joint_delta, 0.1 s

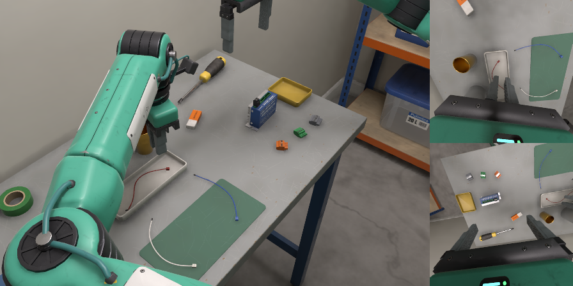R joints 86 34 -62 85 83 -115 48, 655 -227 244, 0 0 -100, 0 100 0, 110. L joints 85 14 -82 74 -97 94 -48, 676 22 101, 0 -1 -100, -96 28 -1, 14. Torso joints 595. Camera 207 399 672, 47 -55 -69, -76 -65 0

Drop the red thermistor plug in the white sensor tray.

L517551513545520524495500
